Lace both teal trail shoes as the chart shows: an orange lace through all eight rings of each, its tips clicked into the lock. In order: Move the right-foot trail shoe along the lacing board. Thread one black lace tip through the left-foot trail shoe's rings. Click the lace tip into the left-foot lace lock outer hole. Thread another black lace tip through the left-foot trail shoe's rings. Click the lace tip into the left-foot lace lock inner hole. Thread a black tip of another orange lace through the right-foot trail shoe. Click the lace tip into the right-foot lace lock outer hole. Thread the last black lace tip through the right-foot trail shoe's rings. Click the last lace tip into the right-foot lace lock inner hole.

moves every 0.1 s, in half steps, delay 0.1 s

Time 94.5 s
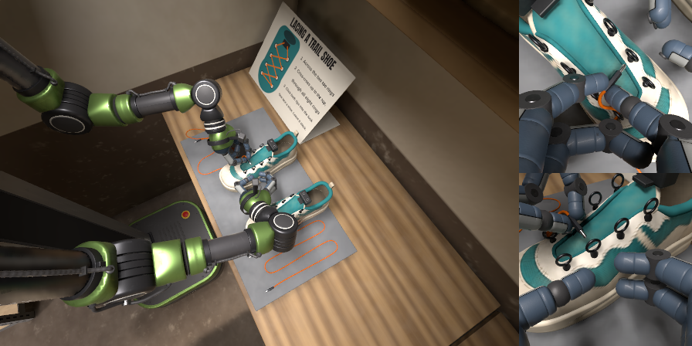C565 R498677330503544590600492500014t500484629i512515631m488515630e436621257 L488674344551586491463512408000t500508645i512494645m488521597e381622352

L498500501
L498500501
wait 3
L501500497500502500500
L505500496500504500500
R500498500 L506500490502506499500
L507500488
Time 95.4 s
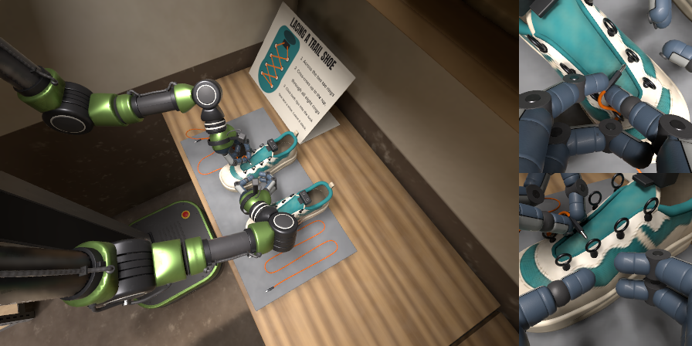C565 R498677330503544590600492500014t500484629i512515631m488515630e436621257 L489674344551586490462512408000t500508645i512494645m488521597e382622352

R500498500499500498500 L506502486
L506502486
L506502486
R499498498499502498500 L508502485500498500500
L506498486505492506500
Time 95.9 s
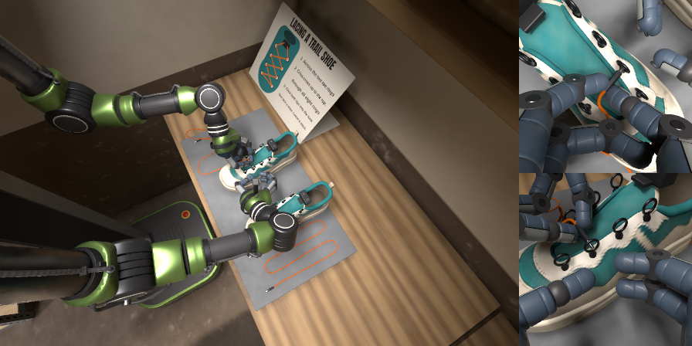C565 R498677330504545589600491500014t500484629i512515631m488515630e436621257 L490674341551586490461513409000t500508645i512494645m488521597e383622352

L506496486513486514500
L504492485520482519500
R500498500501500497500 L505492487522480523500
L502494490517486516500
hold
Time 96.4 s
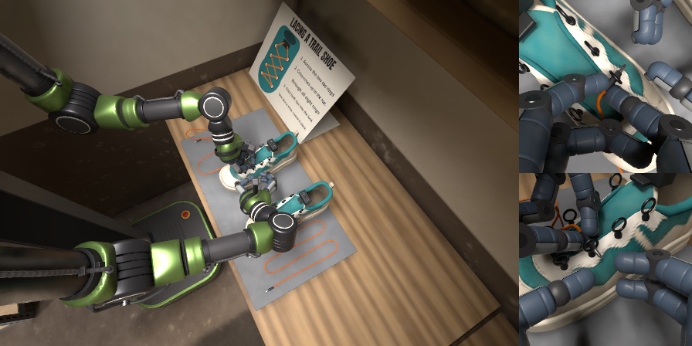C565 R498677330505545589600490499014t500484629i512515631m488515630e435621256 L492674339541591505469519407000t500508645i512494645m488521597e389621350

hold
hold
hold
hold
R494500510495502498500
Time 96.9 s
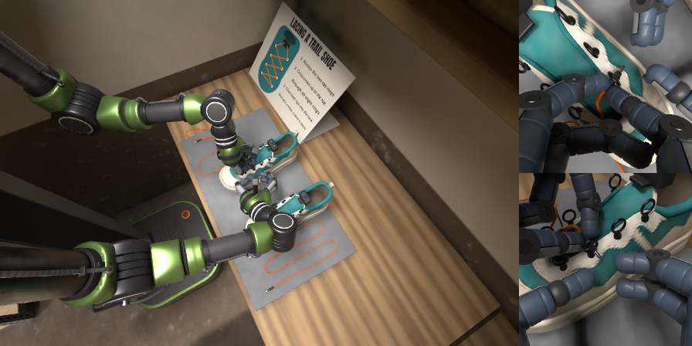C565 R499677330505545589599490499014t500484629i512515631m488515630e435621256 L492674338539592508470521407000t500507645i512494645m488521597e389621350

R489500519489504496500
R487502524489504496500
R490502520492504497500
R494504516
R497504512
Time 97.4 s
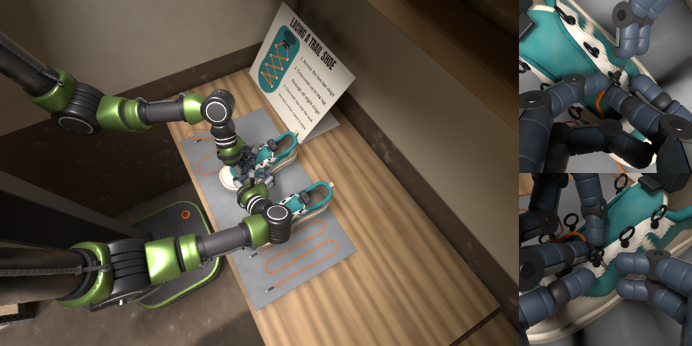C565 R497677333508550586599488498014t500484629i512515631m488515630e433622256 L492674338539592508470521407000t500507645i512494645m488521597e389621350

R498504510
hold
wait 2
Rt500504500i500496500m500496500
Rt500505500i500495500
Ri500495500m500495500
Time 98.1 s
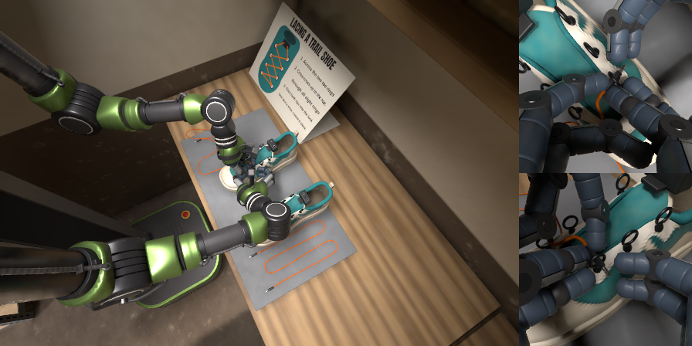C565 R497678335508550586599488498013t500484629i512515631m488514630e433622257 L492674338539592508470521407000t500507645i512494645m488521597e389621350

Rt500500501i500495500m500495500
Rt500499500i500495500m500495500
Ri500495500m500495500
Rt500501499i500500499m500501500
Rt500504498i500499499m500500499
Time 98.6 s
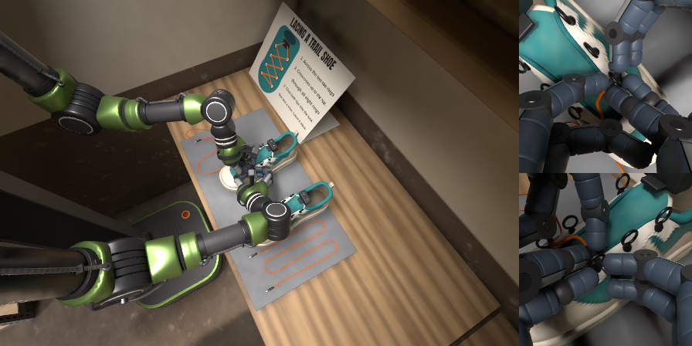C565 R497678335508550586599488498003t500486630i512506631m488507630e433622257 L492674338539592508470521407000t500507645i512494645m488521597e389621350

Rt500501500i500498500m500497500
Rt500503498i500498499m500497499
Rt500505497i500496498m500496498
Rt500508495i500495497m500496497
hold
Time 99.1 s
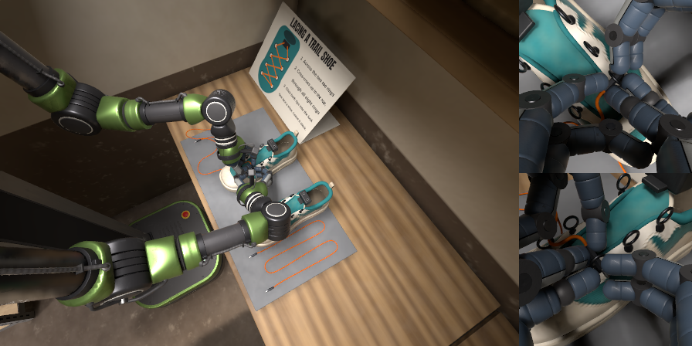C565 R497678335508550586599488498000t500487629i512506630m488504629e433622257 L492674338539592508470521407000t500507645i512494645m488521597e389621350

Ri500494498m500497499
hold
Rt500504498i500497499m500499500
Rt500501500i500499500m500501500
R499498498t500498500i500502500m500503500
Rt500497500i500503500m500505501
R499498498499500498500t500495500i500505500m500505501
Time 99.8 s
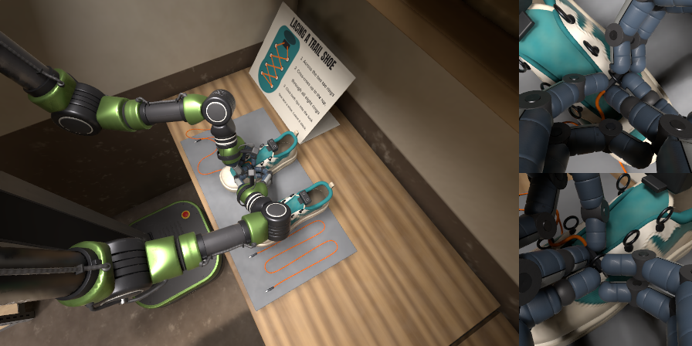C565 R497678335508550586599488497000t500487629i512506630m488502627e433622257 L492674338539592508470521407000t500507645i512494645m488521597e389621350

Ri500508500m500510501
R499498498t500499500i500507501m500509502
Rm500508502
hold
hold
